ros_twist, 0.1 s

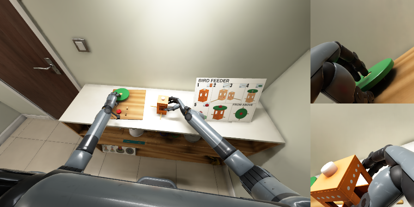R 610 -17 81, 10 92 -38, 99 -10 1, 70, tips 17 2 124, 27 88 125, 6 88 124, -16 85 121. L 648 363 38, 71 0 -70, -70 0 -71, 29, tips 16 -24 123, 26 -69 125, 6 -70 125, -15 -70 121. Head 7 52. Camera 123 8 693, 62 8 -78, 12 -99 0

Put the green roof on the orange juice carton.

right_twist: {linear: {x: 0.000, y: 0.000, z: 0.000}, angular: {x: 0.00, y: 0.00, z: 0.00}}
right_gripper: {position: 0.052}
right_thumb: {thumb_x: 0.004, thumb_y: 0.048, thumb_z: -0.004}
right_index: {index_x: -0.004, index_y: -0.033, index_z: 0.000}
right_middle: {middle_x: 0.000, middle_y: -0.012, middle_z: -0.005}
right_ring: {ring_x: 0.000, ring_y: 0.000, ring_z: 0.000}
left_twist: {linear: {x: 0.043, y: -0.002, z: -0.002}, angular: {x: 0.00, y: 0.00, z: 0.00}}
left_gripper: {position: 0.036}
left_thumb: {thumb_x: 0.000, thumb_y: 0.000, thumb_z: 0.000}
left_index: {index_x: 0.000, index_y: 0.000, index_z: 0.000}
left_middle: {middle_x: 0.000, middle_y: 0.000, middle_z: 0.000}
left_ring: {ring_x: 0.000, ring_y: 0.000, ring_z: 0.000}
head: {pan: 0.00, tilt: 0.00}
